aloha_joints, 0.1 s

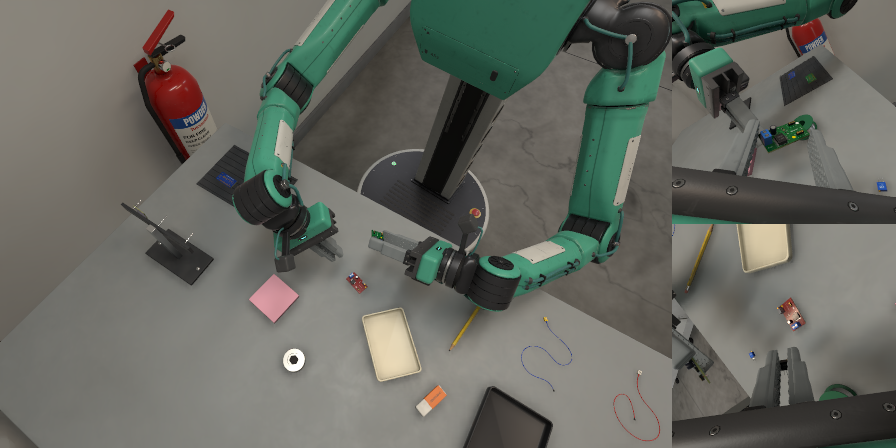R joints 61 8 -46 68 -101 99 -3, 655 30 100, -25 49 -83, 71 -49 -51, 8. L joints 27 28 -20 103 99 -67 84, 589 95 136, 14 -96 -23, -76 5 -65, 49. Torso joints 637. Camera 874 206 768, -36 -28 -89, -62 78 0
[0.465, 0.496, -0.349, 1.793, 1.720, -1.164, 1.470, 0.45, 1.062, 0.140, -0.804, 1.188, -1.762, 1.730, -0.045, 0.08, 0.637]

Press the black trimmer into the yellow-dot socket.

[0.470, 0.487, -0.359, 1.790, 1.709, -1.157, 1.474, 0.36, 1.020, 0.169, -0.743, 1.229, -1.648, 1.716, -0.373, 0.00, 0.637]
